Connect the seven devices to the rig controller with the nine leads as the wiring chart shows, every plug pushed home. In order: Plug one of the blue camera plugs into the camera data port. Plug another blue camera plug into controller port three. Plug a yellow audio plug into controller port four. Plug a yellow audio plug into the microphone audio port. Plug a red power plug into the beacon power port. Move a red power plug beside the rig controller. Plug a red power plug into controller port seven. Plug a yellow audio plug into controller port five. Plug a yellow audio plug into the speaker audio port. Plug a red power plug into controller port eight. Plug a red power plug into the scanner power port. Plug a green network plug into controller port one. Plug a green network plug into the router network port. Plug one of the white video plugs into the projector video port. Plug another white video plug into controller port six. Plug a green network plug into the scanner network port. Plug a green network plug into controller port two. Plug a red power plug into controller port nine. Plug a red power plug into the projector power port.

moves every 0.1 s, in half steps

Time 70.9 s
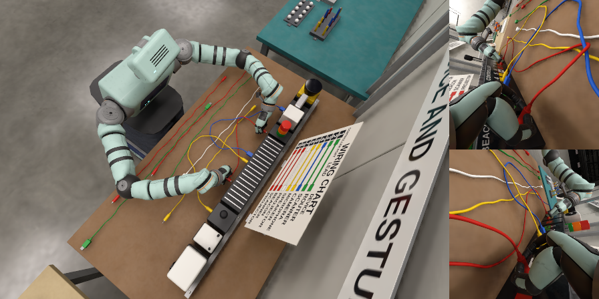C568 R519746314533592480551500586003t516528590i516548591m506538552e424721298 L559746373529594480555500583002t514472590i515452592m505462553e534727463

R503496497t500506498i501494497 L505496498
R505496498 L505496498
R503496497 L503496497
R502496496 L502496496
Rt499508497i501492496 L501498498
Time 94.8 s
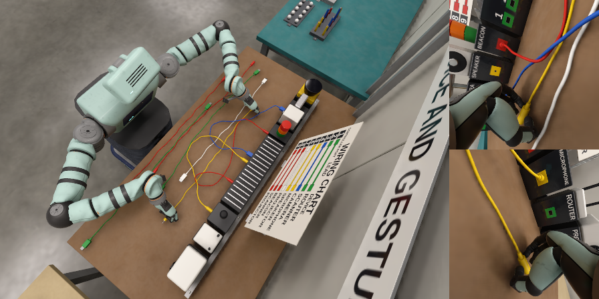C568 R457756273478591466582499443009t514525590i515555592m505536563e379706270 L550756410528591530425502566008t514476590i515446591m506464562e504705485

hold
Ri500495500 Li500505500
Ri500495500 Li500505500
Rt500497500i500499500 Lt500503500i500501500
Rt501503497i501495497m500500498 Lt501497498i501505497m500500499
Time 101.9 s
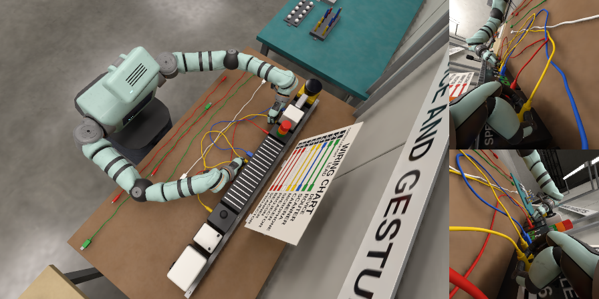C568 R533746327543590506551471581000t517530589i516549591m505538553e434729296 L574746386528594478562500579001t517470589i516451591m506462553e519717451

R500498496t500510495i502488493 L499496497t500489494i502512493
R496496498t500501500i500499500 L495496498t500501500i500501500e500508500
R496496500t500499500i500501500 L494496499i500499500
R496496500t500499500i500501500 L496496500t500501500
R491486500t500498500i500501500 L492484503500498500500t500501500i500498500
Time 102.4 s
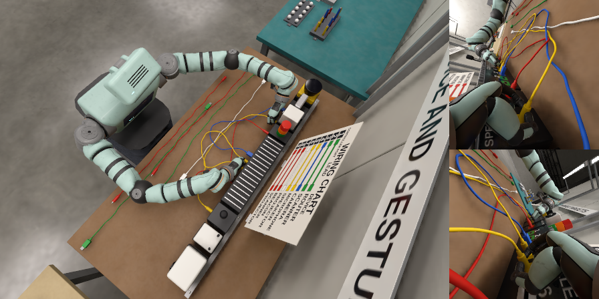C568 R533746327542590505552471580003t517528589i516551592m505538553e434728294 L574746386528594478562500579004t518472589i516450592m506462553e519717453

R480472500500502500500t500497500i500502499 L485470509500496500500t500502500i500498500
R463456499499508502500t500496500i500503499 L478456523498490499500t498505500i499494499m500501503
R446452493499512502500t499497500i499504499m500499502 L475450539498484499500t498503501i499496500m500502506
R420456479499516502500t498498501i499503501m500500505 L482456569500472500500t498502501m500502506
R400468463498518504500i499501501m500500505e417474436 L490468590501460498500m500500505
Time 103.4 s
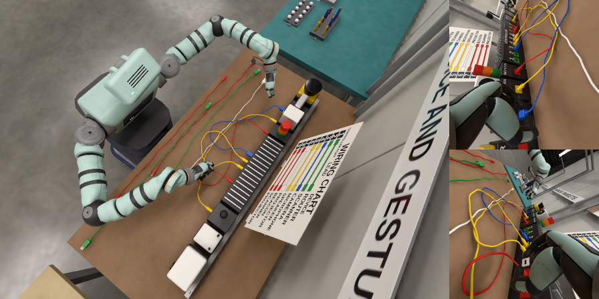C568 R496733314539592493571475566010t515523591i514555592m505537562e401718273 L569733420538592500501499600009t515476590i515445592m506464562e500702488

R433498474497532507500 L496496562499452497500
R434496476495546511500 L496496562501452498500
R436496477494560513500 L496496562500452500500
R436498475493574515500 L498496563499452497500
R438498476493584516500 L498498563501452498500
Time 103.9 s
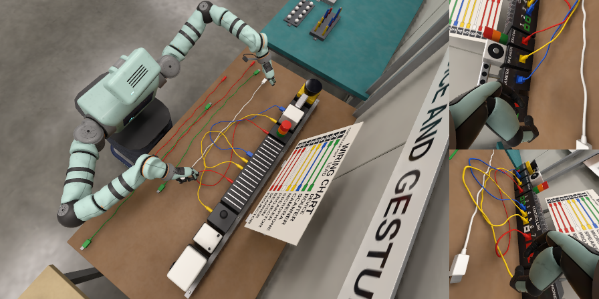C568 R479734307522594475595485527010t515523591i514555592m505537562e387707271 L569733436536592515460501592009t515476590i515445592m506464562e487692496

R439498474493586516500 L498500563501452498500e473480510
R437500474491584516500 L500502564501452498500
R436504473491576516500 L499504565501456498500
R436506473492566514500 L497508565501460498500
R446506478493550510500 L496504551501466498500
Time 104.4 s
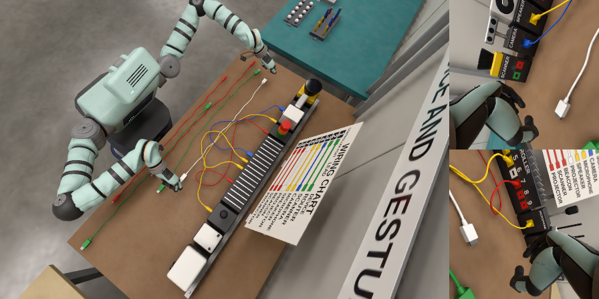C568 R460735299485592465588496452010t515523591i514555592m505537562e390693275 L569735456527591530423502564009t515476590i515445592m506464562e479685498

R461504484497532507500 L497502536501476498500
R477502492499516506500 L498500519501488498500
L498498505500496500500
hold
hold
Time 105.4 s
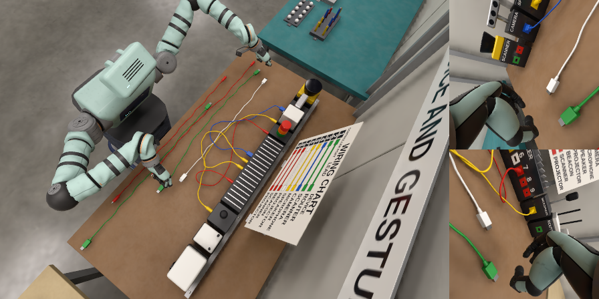C568 R451737304478591466582499443010t515523591i514555592m505537562e384690284 L563736467524591533418501557009t515476590i515445592m506464562e470683505

B454513502
R501500498 B461511502
B474508501
B489504500
hold
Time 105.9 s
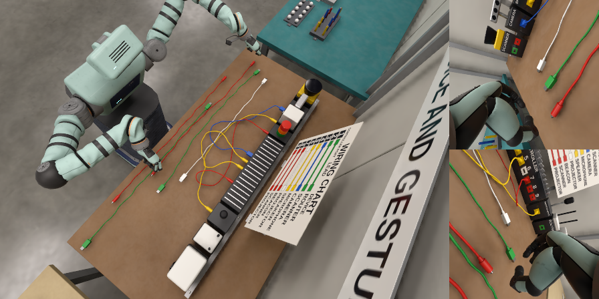C568 R439736320478591466583499444010t515523591i514555592m505537562e374690297 L551736482524591532418502557009t515476590i515445592m506464562e460684519

L500496496
hold
hold
hold
hold
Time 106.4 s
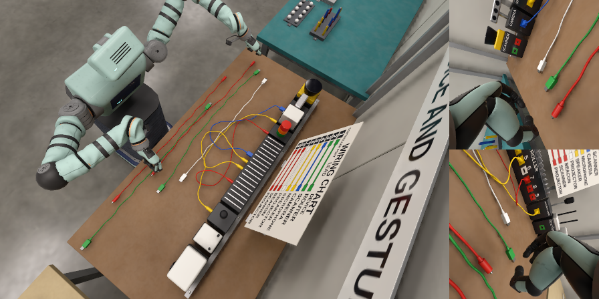C568 R439736320478591466583499444010t515523591i514555592m505537562e374690297 L551736482525591532418502557009t515476590i515445592m506464562e459683519

hold
hold
hold
R494516504501496503500 L496514498
R492538507504494506500 L497538497
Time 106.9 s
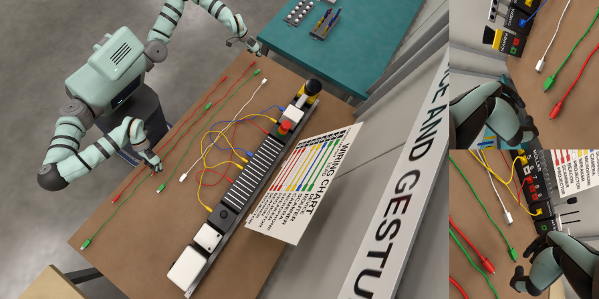C568 R439739320477591466584500445010t515523591i514555592m505537562e374691297 L551739482524591533418502557009t515476590i515445592m506464562e460683519

R491556511507490510500 L498558495
R490566513507488510500 L499568493
R491560509506492507500 L498560495
R494546504503496503500 L496544498
R497528503502498501500 L496526500
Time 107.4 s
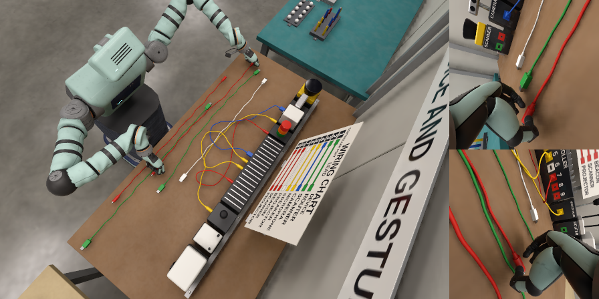C568 R438754322473591468587508451010t515523591i514555592m505537562e376699295 L551755481524591533418502557009t515476590i515445592m506464562e464686518

R497514501 L496512500
R504504495496500494500
R510500492492500488500
R512500492492500488500
R510502493496500489500
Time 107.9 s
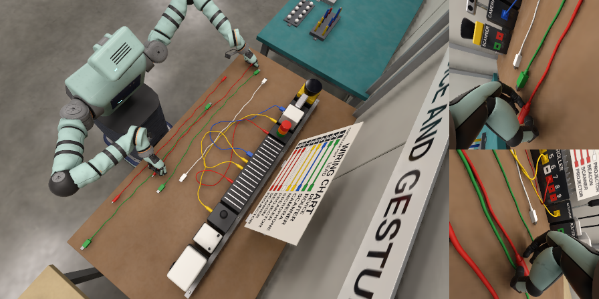C568 R440756321480591464587500451010t514523590i514555592m505537562e377701295 L551756481524591532418502557009t515476590i515445592m506464562e465687518

R507502494
R502500496499500497500
hold
hold
Rt502499501 L498496499
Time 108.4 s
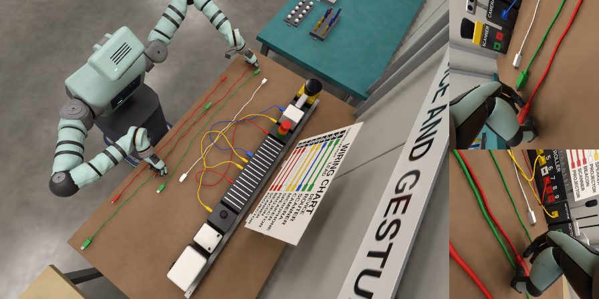C568 R441756320482591464587498451010t513524590i514555592m505537562e377702294 L551756481524591533418502557009t515476590i515445592m506464562e465687518

Rt502505501i501495500 Lt499495500i500505500
Rt501505500 L498498499
Rt501501500i501495500 Li501505500
Rt501498500i501495500 Li501505500
Ri500495500 Lt500501500i500502499
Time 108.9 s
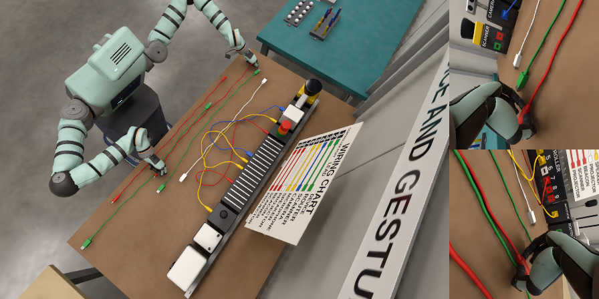C568 R441756320482591464587498451005t514525590i516549592m505537562e377702294 L551756481525591532418502557003t514472590i515450592m506464562e465687518

Ri500495500 Lt501495497i501508496m500500498
Rt501504499i500495497m500500499 L497500501t502488493i503512492m500500497
Rt502512496i502490493m500500497 Lt502487493
Rt503518493i504485489 Lt501489495i502511495m500500497
R497494501500498500500t503517492m500500497 L496490498500504500500t501489495
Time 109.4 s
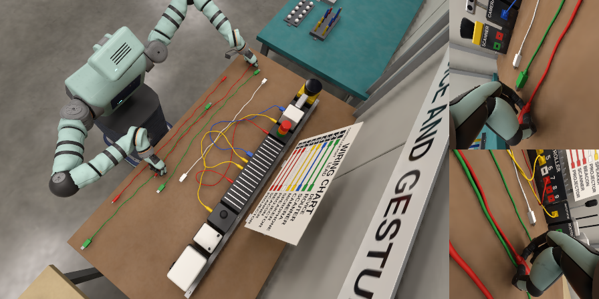C568 R441756320482591464587498452003t513526590i516547592m505537560e377702294 L551756481525591532418502557001t515471589i515451591m506464558e465687518

R500482504500494500500t503517492i502484489m500500497 L494478495500508500500t501491496i502509496m500500497
R505464504499486497500 L492460483501516498500t501494498i501506497
R512442499501474494500i504483488m500500497 L492442465501526498500m500500497
R521430488502466492500 L493428444500536500500t501494497
R530424474502460492500 L496420421500544500500t501493496i502507496m500500498
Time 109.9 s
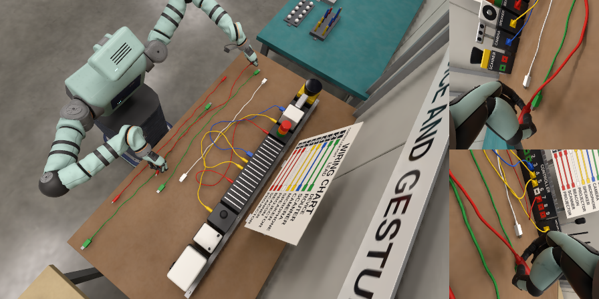C568 R446743319494592461596494472003t514527590i516546592m505537556e370700294 L550743471532591526434502575001t515472590i515451591m506464554e463685519

R534432465502456490500m500500498 L501428410500548500500m500499498
R535450463502454490500 L502448413500550500500t501491496i502509495
R532470464502452490500 L501470421500550500500t501490495i501510494
R529484465503452488500t503517491m500501498 L501486426501550498500t502488494i501512493m500499500
R528494467501454487500 L499494429501550498500t502487494i501513492
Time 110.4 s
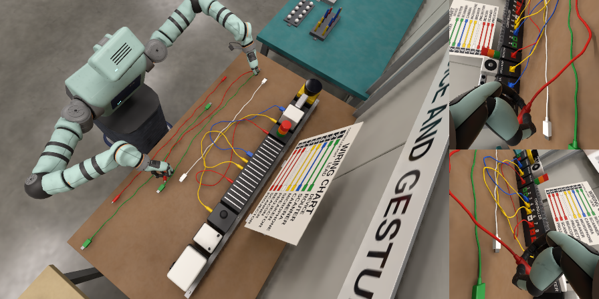C568 R456733310518592466598486515002t514527590i515546592m505538553e358702293 L552733447541591509476501597001t515471589i515452591m506462553e474695516

R528500469501454489500 L499496429500550500500t502485493i502514491
R528500469502454490500 L501498430500550500500t502485492i503514491
R528498467503454488500 L502498428501550498500
R528500467503454488500 L502498428499548497500e554542439
R528500467501454489500 L501500430498548499500
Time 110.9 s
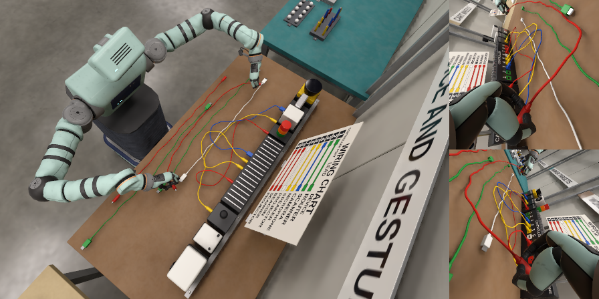C568 R465733301539590481581477554002t514527590i515546592m505538552e357708291 L552733427541591490523501597001t515471589i516452591m506462553e489707504

R528502467501456489500 L501500430501546498500
R530506468500458491500 L502506428501544498500
R528508473500462491500 L501508435501538498500
R520506481502472492500 L501506450500528500500
R512502488500482496500 L499500469500518500500
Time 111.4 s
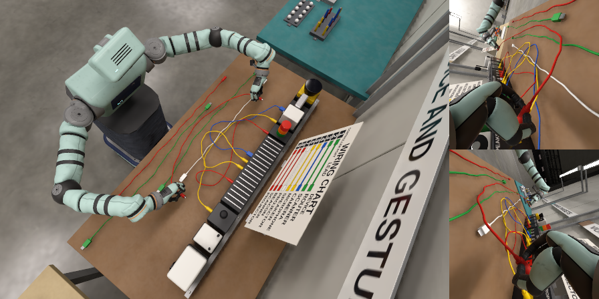C568 R473736294550587497556470577002t514527590i516546592m505538552e369719291 L553736410535591476555500583001t515471589i516452591m506462553e499715485

L497496488
Lt502489495i502511493m500500499
Lt501494497i501507496
Lt501495498
hold
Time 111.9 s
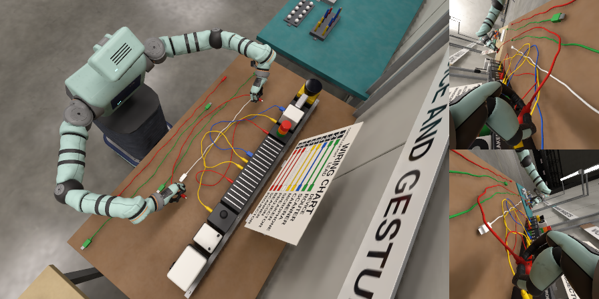C568 R473736294550587498555471578003t514527590i516546592m505538552e371719291 L553735409535591476557500582002t515472590i515451591m506462552e500715482

L497498501i501507497
L498498504
hold
R499496502
hold
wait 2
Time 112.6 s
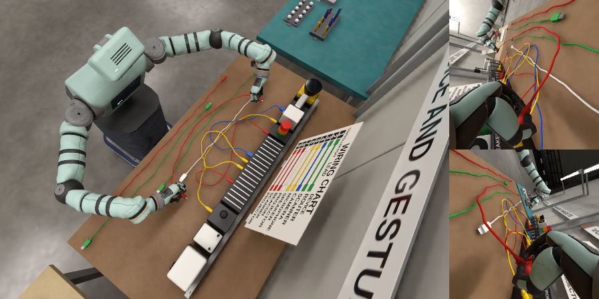C568 R474736294550587497555471578003t514527590i515546592m505538552e372719291 L553736409535591476557500582002t515472590i515452592m506462552e500715482

B504506500
B510518500
B517531500
B523541500
B527546500
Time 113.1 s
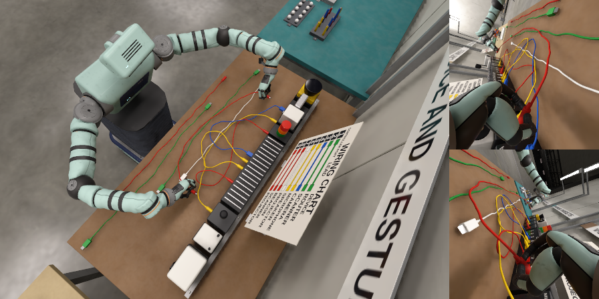C568 R486736300550587498555471578003t514527590i515546592m505538552e385719297 L566736415535591476557500582002t515472590i515452592m506462552e513715488

L499498502500502500500 B527547500
B525543500
B520534499
B513523500
L490492498 B506510500
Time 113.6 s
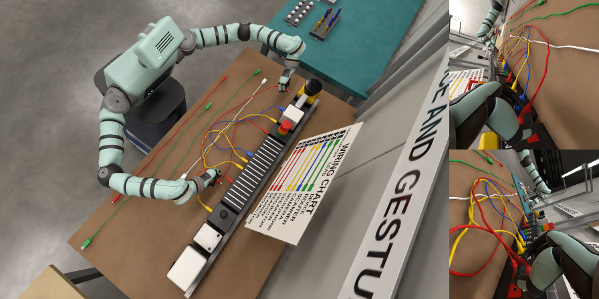C568 R508736310549587497555471579003t514527590i515546593m505538552e405719307 L588737425534591476557500582002t515472590i515452592m506462552e534715498

hold
R491496496501500498500
R497498501
hold
hold
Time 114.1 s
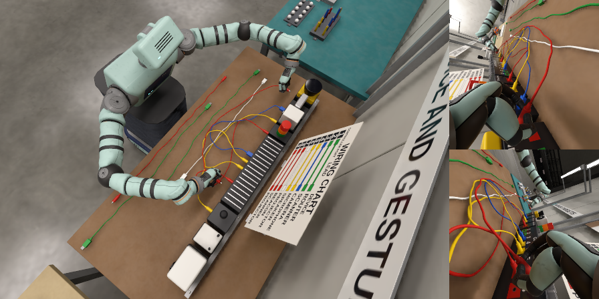C568 R508736310550587497555471578003t514527590i515546593m505538552e406719308 L588736425535591476557500582002t515472590i515452592m506462552e535715498

hold
hold
R501506498501500503500 L500506496502500501500
R509520495504498506500 L506518492503502503500
R516532490507498510500 L512530488504502506500
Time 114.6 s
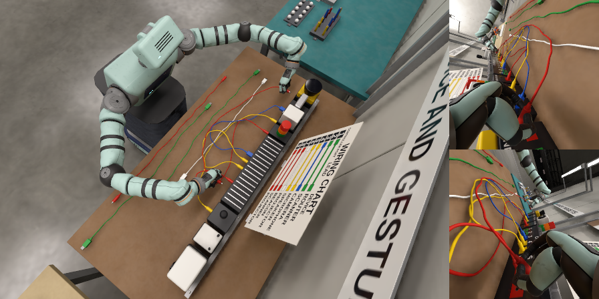C568 R509738310548588499555471578003t514527590i515546593m505538552e408720308 L589738424533591477558500582002t515472590i515452592m506462552e535716496

R520538485508498512500 L514534484504502506500
R517532488507500510500 L511528485505502504500
R510522493504500506500 L506520492503502503500
R503510499503500503500 L501508498
R499500502
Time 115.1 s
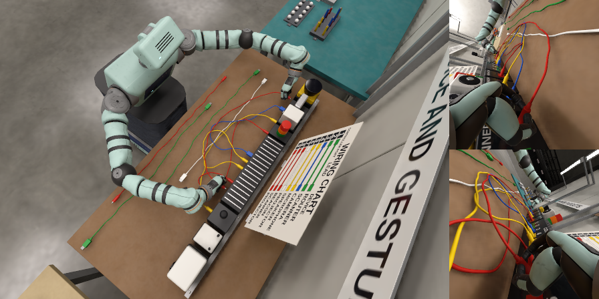C568 R513746307541591505556471577003t514527590i515546593m505538552e416723310 L592746421528593479559500580002t515472590i515452592m506462552e537718488

hold
hold
R500498500498498499500 L498498499
R501500498498496499500e523516508 L501498498
R503498499500496500500e524518509 L503498497
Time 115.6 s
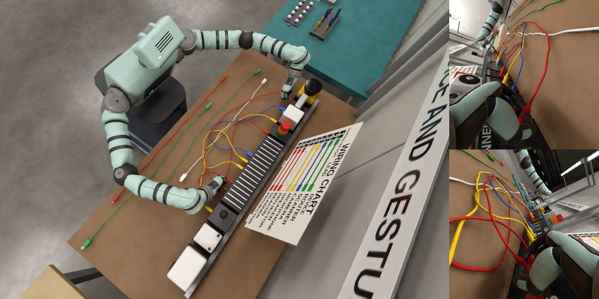C568 R513746306541591505555471578003t514527590i515546593m505538552e417725310 L593746421529593479559500580002t515472590i515452592m506462552e537718488

R503498497e523512508 L503498497
R503496497 L502498496
R503496497 L501494498
R503496499 L501494498
hold
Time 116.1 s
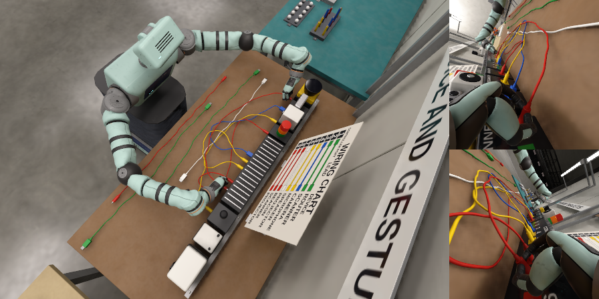C568 R514746306541591506554471579003t514527590i515546593m505538552e420726311 L594746420529593479559500580002t516472590i515452592m506462552e537718485

R501496498
R501492498 Lt500492497i502508495
R501490498 L500498500t500490496i502510494
R501492498t501517491 Lt500489495i502511493
R501494498 Lt500487494i502513492
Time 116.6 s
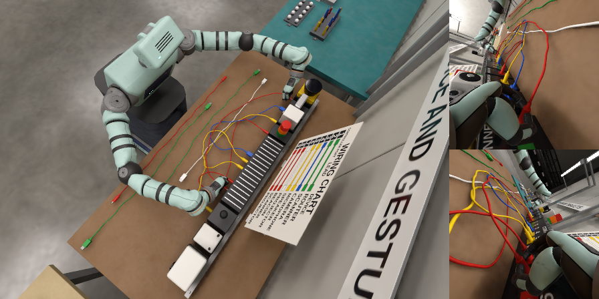C568 R515745305541591505554471579003t515527590i515546593m505538552e421725311 L594746420529593479559500581002t516472590i517452591m506462552e537718484

Lt501486493i503514491
Lt501485492i501514490
hold
hold
R503496497t501520488i504481485 L503500499t502482490i504516488m500500501
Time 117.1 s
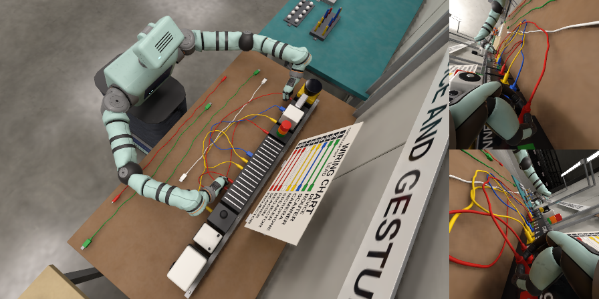C568 R515745305541591505554471579003t515527590i515546593m505538552e421725311 L594746420529593479559500580002t516472590i515452591m506462552e537718484

R505496494t502524484i505478480 L507502499t502478486i505520484
R507498490 L511502496
R509500489 L513500495i505521483
R511500490e527506512 L513500495
R512500488t504524484i505478480e527508512 L512500492
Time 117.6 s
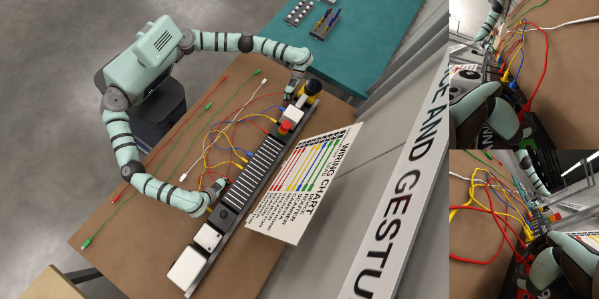C568 R516745304541591505554471579002t515528590i516547593m505538552e424726313 L596746419529593478560500580001t516470589i516452591m506462553e537718480

L510500492
L506500496
hold
L505500498500498500500
hold
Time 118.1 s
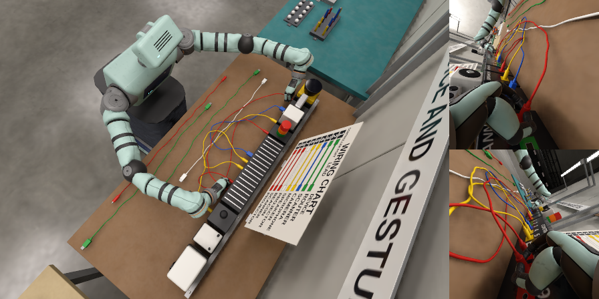C568 R517745304541591505554471579002t516528590i516547593m505538552e426726313 L596746419529593479559500581000t516470589i516452591m506462553e538718478

hold
R502498496t502518489i504481485 L499496497t501484490i503517488
R497498501t500507497i501492496 L495494498t500494497i501507497
R497496501t500499500i500501500 Lt500501500i500500501
R497494501t500499500 L496494500t500501500i500499500
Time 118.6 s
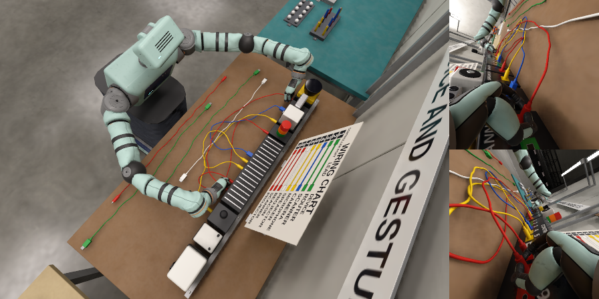C568 R517745304541591505555471579004t516527590i516548593m505538552e424726313 L596746419529593479559500581003t517472589i516451592m506462553e538718480

R492486498t500498500i500502500 L493490501t500501500i500498500
R485472500500504500500t500498500i500502500 L489484504499498502500t500501500i500498499
R475454502500506500500t499495500i499506499m500500502 L485474509499494502500t499504500i499494499m500500501
R465444504502506501500i499507499m500499505 L482468511500492500500t498505501m500501504
R462442502502508501500t499499500i499505499m500498506 L480466515500492500500t498503501i499497500m500502506
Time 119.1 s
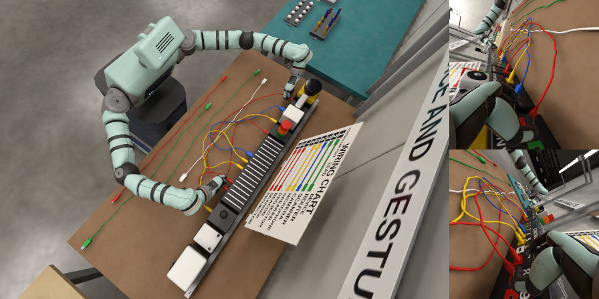C568 R511735304540591504558471576012t515522590i515555592m505537556e419723310 L594741420530593480555500583010t516477590i515445591m506463555e537717485

R458448501501512503500t499500500i499503499m500499506 L477468520499488502500t498502501i499497500m500501506
R434468501502522505500t499499500i499503499m500500505 L463468542498476505500t499502500m500500505
R415486503504528506500 L451468559497468507500e475480598
R437492504503520503500i500501500m500500502 L463478542498480504500t500501500
L484492517499494502500m499500501
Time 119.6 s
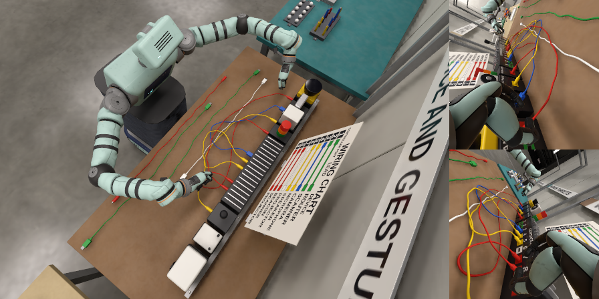C568 R495729304538593497572472564014t514521590i514558591m505537562e398718307 L585734431531594484539503592013t514479590i514442591m506463561e532712505

hold
Lm500500501
L499496502
R494494504500500500500
Lt500501501i500499502
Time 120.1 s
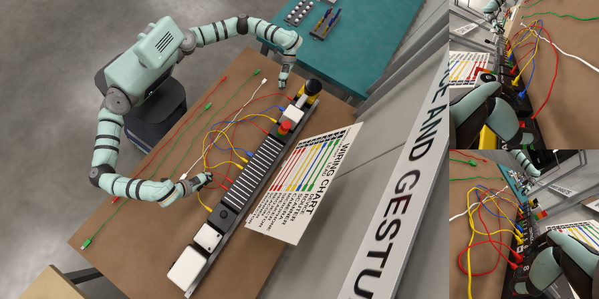C568 R496730304537593498572473564014t514521590i514558592m505536562e398718307 L585735430530594484539503592013t514479590i514442591m505463562e532712505

Lt500505507i499492509m499499510
Lt500516513i501481513m498489528
Lt501526512i502475510m498465539
Lt499524506i504480504m499454531
Lm500463515
